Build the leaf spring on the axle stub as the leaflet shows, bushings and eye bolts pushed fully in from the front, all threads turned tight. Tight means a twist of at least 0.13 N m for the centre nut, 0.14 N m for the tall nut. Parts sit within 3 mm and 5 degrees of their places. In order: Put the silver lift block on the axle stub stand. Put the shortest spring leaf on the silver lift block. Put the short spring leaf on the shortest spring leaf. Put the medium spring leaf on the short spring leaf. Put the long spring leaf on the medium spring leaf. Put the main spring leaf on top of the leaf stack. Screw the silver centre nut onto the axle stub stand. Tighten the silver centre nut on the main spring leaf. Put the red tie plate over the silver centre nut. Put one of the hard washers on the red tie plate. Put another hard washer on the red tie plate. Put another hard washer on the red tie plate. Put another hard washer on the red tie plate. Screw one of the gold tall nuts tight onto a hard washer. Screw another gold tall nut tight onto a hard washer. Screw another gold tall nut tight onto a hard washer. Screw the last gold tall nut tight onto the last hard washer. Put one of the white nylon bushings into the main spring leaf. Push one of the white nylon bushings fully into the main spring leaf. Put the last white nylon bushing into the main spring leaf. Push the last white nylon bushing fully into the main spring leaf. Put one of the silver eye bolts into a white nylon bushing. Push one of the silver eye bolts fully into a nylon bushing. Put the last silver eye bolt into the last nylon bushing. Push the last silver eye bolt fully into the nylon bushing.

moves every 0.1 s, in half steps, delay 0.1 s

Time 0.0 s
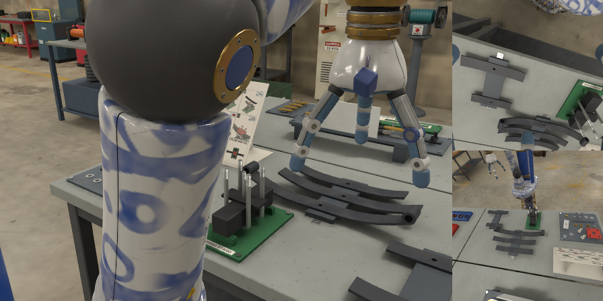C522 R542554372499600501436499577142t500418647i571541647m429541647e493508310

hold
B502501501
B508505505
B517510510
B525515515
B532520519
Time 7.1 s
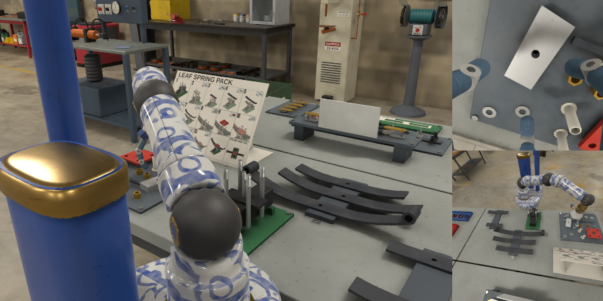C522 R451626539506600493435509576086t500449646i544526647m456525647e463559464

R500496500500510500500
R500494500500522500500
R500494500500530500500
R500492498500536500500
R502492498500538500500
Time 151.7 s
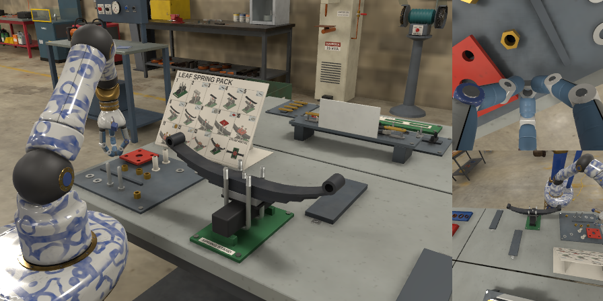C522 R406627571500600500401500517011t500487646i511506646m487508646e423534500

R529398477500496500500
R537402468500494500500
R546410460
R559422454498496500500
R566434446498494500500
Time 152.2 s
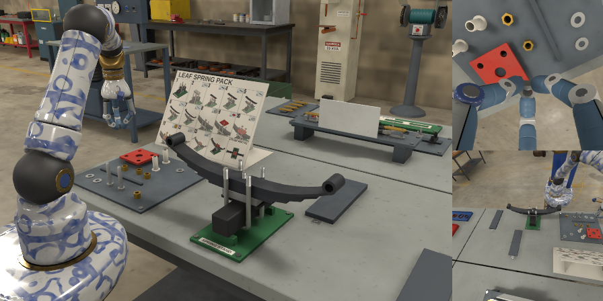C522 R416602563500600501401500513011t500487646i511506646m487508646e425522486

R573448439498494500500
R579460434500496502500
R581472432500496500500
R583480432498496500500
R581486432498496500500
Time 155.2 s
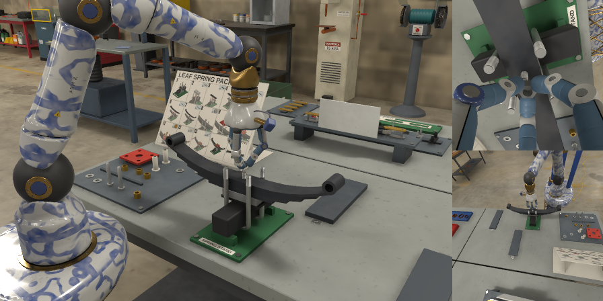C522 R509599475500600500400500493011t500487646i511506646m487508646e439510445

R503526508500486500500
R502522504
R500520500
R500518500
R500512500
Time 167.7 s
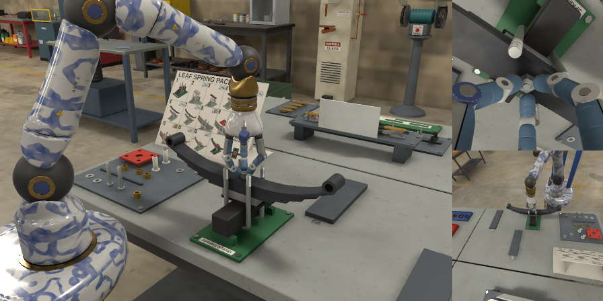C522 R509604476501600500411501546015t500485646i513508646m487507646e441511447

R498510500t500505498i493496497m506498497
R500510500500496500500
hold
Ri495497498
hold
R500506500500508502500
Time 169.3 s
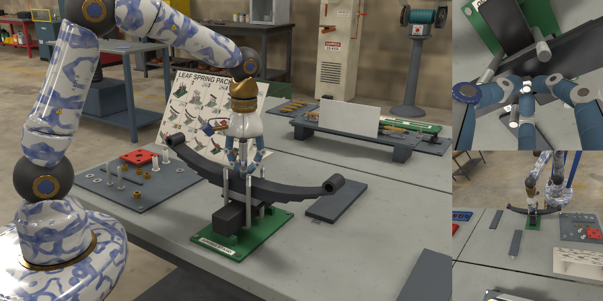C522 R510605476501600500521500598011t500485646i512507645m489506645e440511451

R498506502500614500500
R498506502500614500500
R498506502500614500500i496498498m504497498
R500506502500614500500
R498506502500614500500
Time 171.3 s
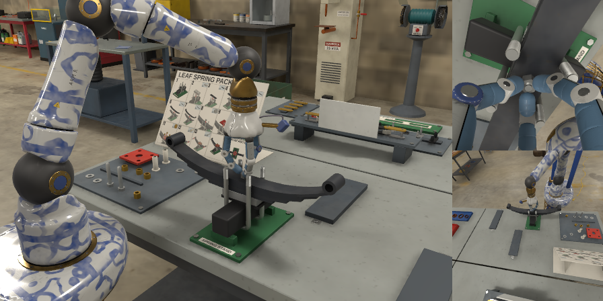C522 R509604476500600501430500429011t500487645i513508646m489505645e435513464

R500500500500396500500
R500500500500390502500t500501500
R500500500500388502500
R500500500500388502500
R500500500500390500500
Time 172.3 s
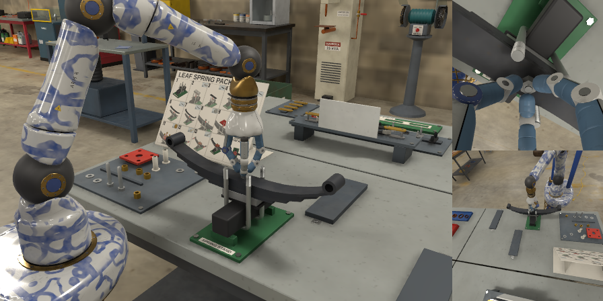C522 R509604476500600500590500456014t500485646i513508646m487507645e438512456

R500500500500390502500
R500500500500390502500m500500501
R500500500502390502500
R500500500502390502500
R500500500500388500500i502500501
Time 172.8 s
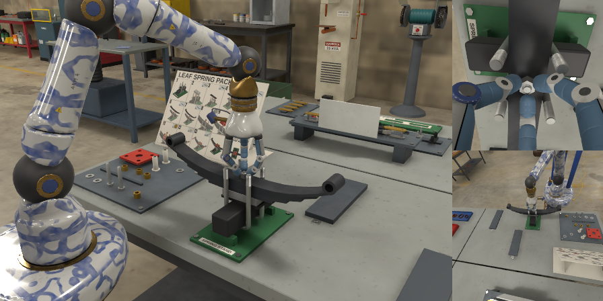C522 R509604476500600500585500552015t500484646i512508646m486508647e439511453

R500502502500388500500m500500499
R500500500500390500500
R500500500500390502500
R500500500500390500500
R500500500502388500500
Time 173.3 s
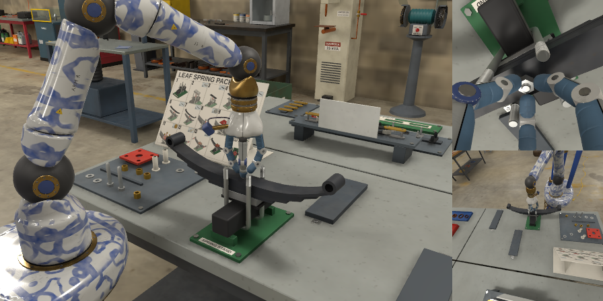C522 R509604476500600500501500600016t500484646i514508647m486508646e440511450

R500500500502388500500
R500500500500390500500
R500502498500390500500
R500502498500396500500i500499500m501499500
R500506500500434500500t500502499i497498498m503499499
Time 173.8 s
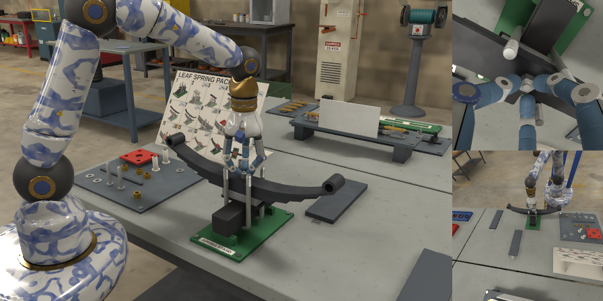C522 R509604476500600500416500555016t500484646i513508646m486508646e441511447

R498510502500474500500t500505498i493496497m505499498
hold
hold
R500508502498546500500
R500508502498590500500i494497497
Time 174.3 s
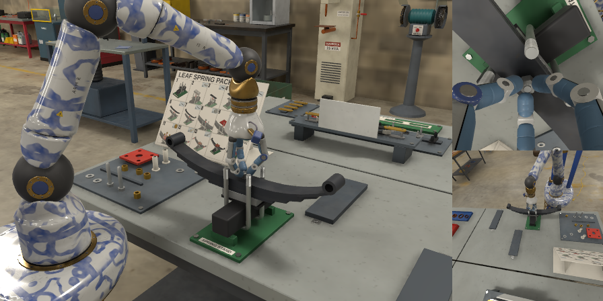C522 R509605476501600501404500527011t500486646i512507646m489504644e441511447

R500508500500612502500
R498508500500614502500m502501500
R498508500498614500500
R498508502498614500500
R498508502500614500500i495499499m503500500
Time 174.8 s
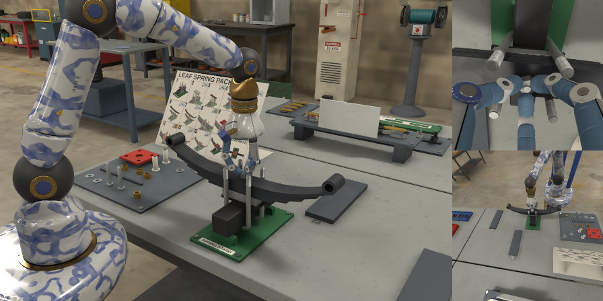C522 R510605476501600500462500592010t500486646i511506645m489504644e440511449

R500508500500614500500
R498508500500614502500
R498508502500614502500
R498508502498614502500
R498508502498614500500
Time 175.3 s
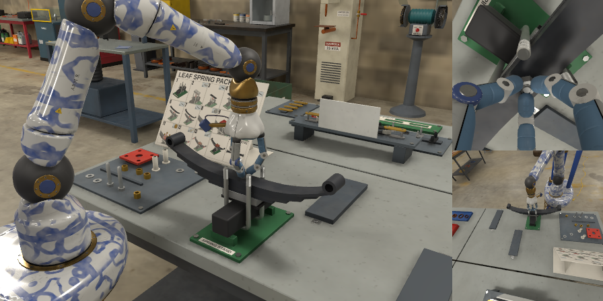C522 R510605476500600500558500581010t500486646i511506645m488505644e439511452

R498508502500614500500
R498508502500614500500m504498499
R500508502500614500500i497499498
R500508502500614500500
R498508502500614500500m503498499
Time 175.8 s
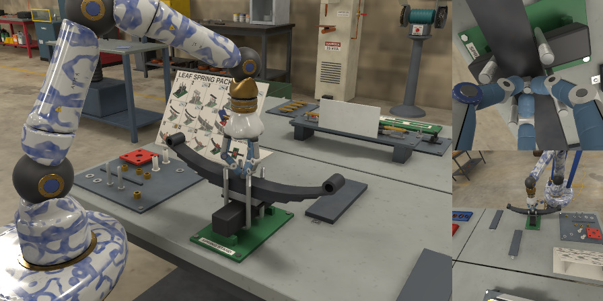C522 R510605476500600500600500494009t500487645i510506645m488505644e438512455

R498508502500612500500i496499498m504497498
R498508502500612500500i496499499
R500506502500614500500
R500506502500614498500
R498506502500614498500
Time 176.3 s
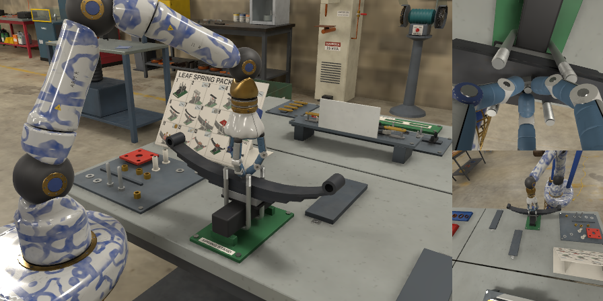C522 R510605476500600500549500413009t500487645i510507645m489505644e437512459

R498506502500614500500
R500506502500614500500
R500506502500614498500
R498504502500606498500i497499499m503498499
R500500504500570500500t500501500i499499500m501499500
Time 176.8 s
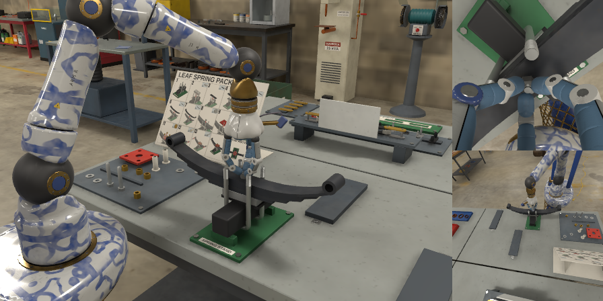C522 R510605476500600500452500412009t500487645i510507645m489504644e436513463

R500494504500522500500t500499500i500501500m499500500
R500494502500462500500i499500500
R498496500500416502500t500499500i499500500
R500500500500394502500m501500500
R500500500500390502500
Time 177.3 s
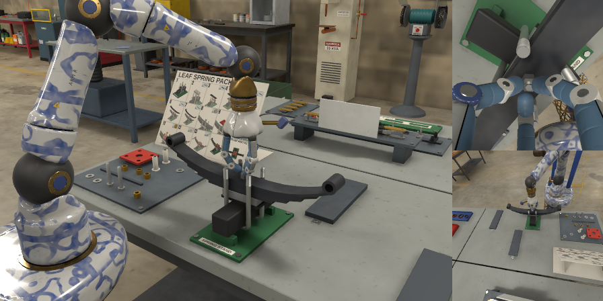C522 R509604476500600500453500412010t500487645i511508646m489504644e435513463

R500500500500390500500i500499499
R500500500502390502500
R500500500502388502500
R500500500500388502500
R500500500500390500500i502501501m499501501
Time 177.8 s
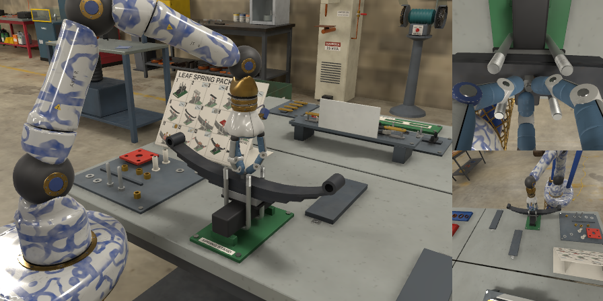C522 R509604477500600500549500413009t500487645i511507645m490504644e437512458

R500502500500390500500
R500502498500390502500
R500500500502390502500
R502500500502390502500
R500502500500388500500m499502501
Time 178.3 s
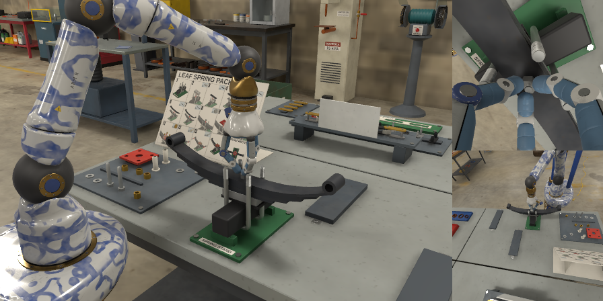C522 R509604476500600500600500494010t500487645i512508646m489504644e438512455

R500502502500388500500
R500502500500390502500
R500502500500390502500
R500502502502388502500m499502501
R500500500502388500500t500499501
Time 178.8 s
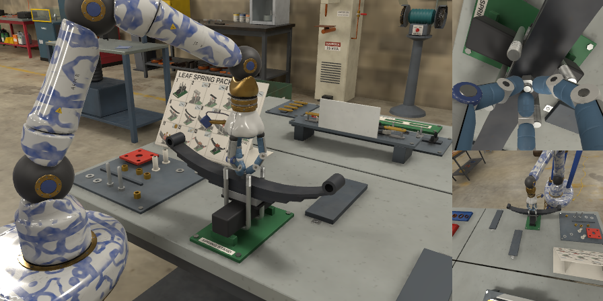C522 R509604476500600499558500581011t500487645i512508646m489505645e439511452

R500500500500390500500
R500500500500390500500
R500500500500390500500m500499500
R500500500502390500500
R500500500500390502500
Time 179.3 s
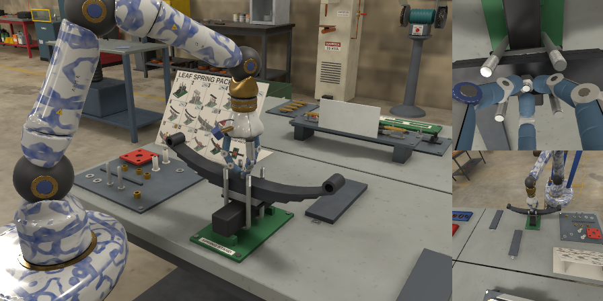C522 R509604476500600500462500592012t500486646i512508646m488506645e440511449

R500500500500388500500
R500502500502396500500t500499501i502500501m498503502
R498506500502434500500t500502499i497497498m503500499
R500512500500474500500t500505498i494495497m506499498
R500510502i494496497m505498498
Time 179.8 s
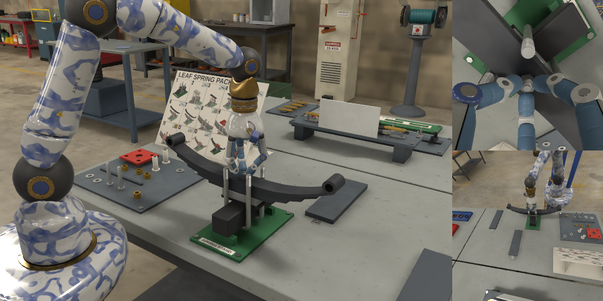C522 R509605476500600501404500530012t500485646i512508646m489505645e441511447

Rm503499499
hold
hold
R500508500500544500500
R500508500498588500500
R500508500498606502500
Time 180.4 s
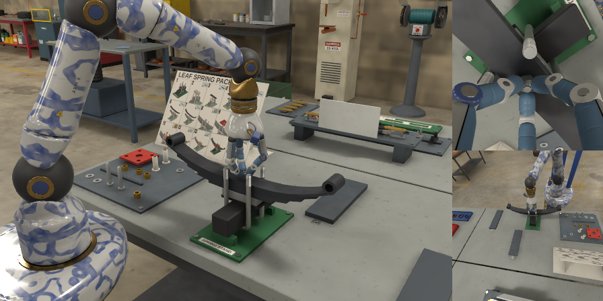C522 R509605476501600501407500537009t500486646i511506645m490505644e441511447

R500508500500608502500i495498498m503497499
R500508500500610500500
R498510502498610500500
R498510502498610500500
R498508500500610500500
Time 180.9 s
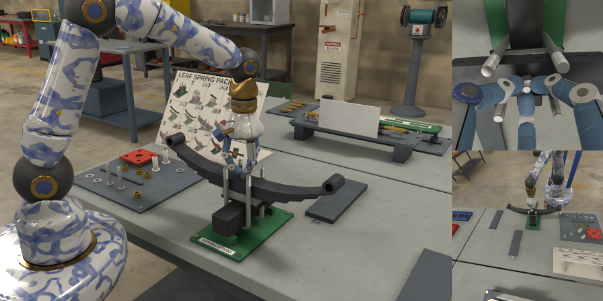C522 R510605476501600500477500597009t500487646i510506645m489505645e440511450

R498508500500608500500i496500499
R498510500500608502500
R498510502500610502500
R498508502500610500500
R498508502500608500500
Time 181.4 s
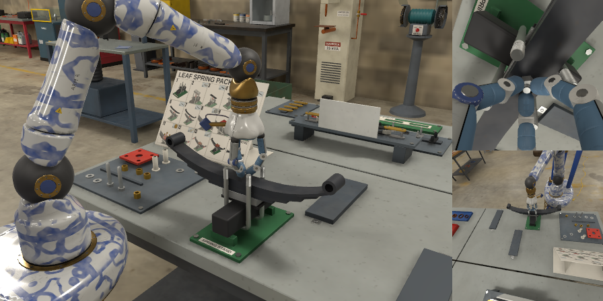C522 R510605476500600500567500574008t500487645i509507645m489505645e439511453

R498510502500608500500i498499500m505497498
R498510502500610502500
R498508502500610500500
R498508502500608500500
R498508502500608500500i497497498m505499498
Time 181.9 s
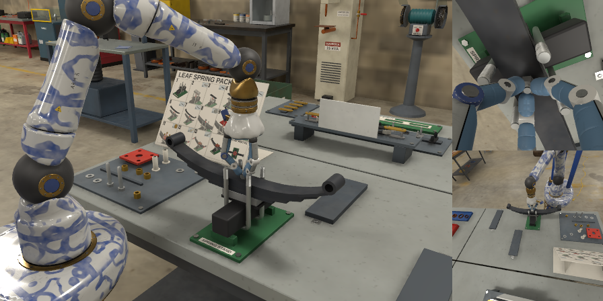C522 R510605476500600500599500487008t500488645i509507645m489505645e438512455

R500510502500610500500
R500508502500602500500e496506524
R498502502500566500500t500501500i498498499m502499499
R498494502500528500500t500497501i501500501m499500501
R500494502t500495502i504502502m496501502
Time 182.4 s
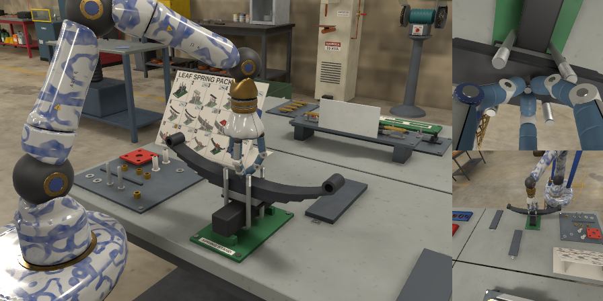C522 R509605476500600500556500417008t500489645i510506645m490507645e437512459

Rm496502502
Rt500497501
hold
R500500500500496500500m499500500
R500500500500470500500i502501500
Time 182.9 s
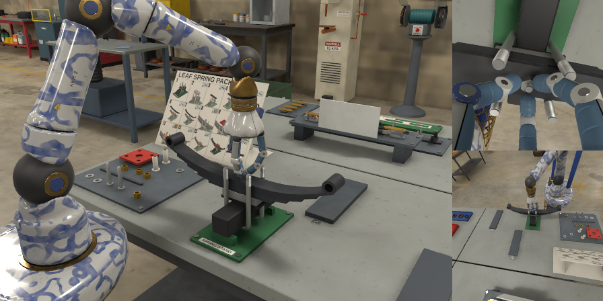C522 R509604476500600500554500416016t500484647i513508646m486508647e437512459

R500502500500448502500
R500508496500458502500
R499514494
R498510496
Ri499500500
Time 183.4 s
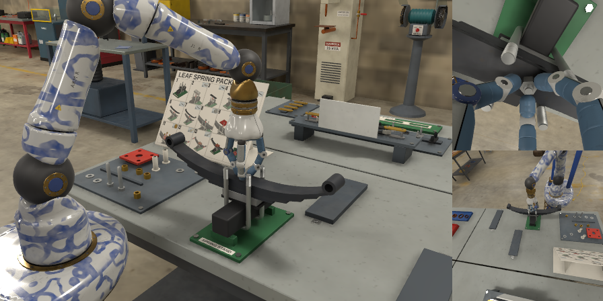C522 R509606476499600500574500433017t500483647i515508646m486508647e437512459

hold
Rt500505500i500501500m504498500
Rt500510495i488494493m513493493
Rt500523486i472485480m528484479
Rt500526482i466481472m531482472
R500500500500510500500i467482474m530482474
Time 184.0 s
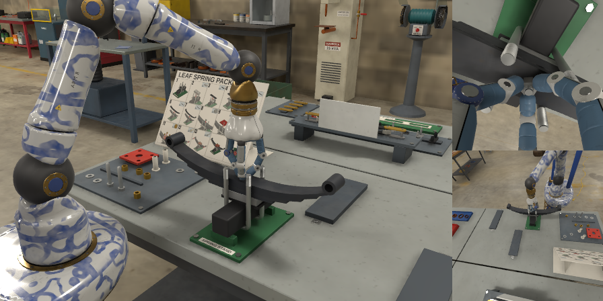C522 R509606476499600500574500433011t500487645i513507645m489506645e438512459

R500498500500526498500
R500498500500536498500t500526482i466482471m531481472
R502498498500542500500t500529479i462482466m534478466
R502498498500544502500t500532476i458482460m536476461
R502498500500548500500t500533473i455485457m536474458
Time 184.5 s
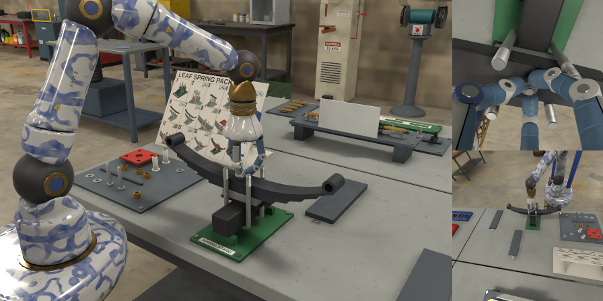C522 R509606476500600500554500416010t500488645i516500645m493509644e437512459

R502504500500550500500t500530476i458486459m534474459
R502506498500550500500
R502506498500548500500
R502506498500548500500
R502506498500548500500
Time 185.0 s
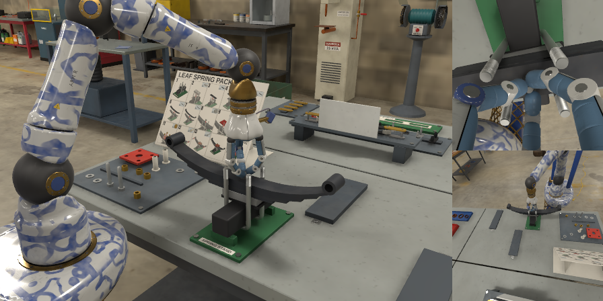C522 R509606476500600500514500401007t500491643i515498644m495510644e436513461

R502506498500550500500
R502504496498550500500
R504504496498550500500
R504504496500548500500
R499502490498548500500t500523481i465496471m512482481
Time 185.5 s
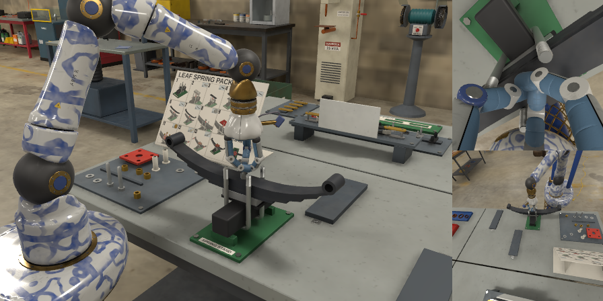C522 R509606478500600501471501404006t500498639i509486637m513501631e436513463

R498498484498538500500t500518485i468503477m508487488
R496498483498522500500t500517487i469504480m506488491
Rt500515489i471505482m504489493
Rt500488507i501520508m477508515
Rt500487507
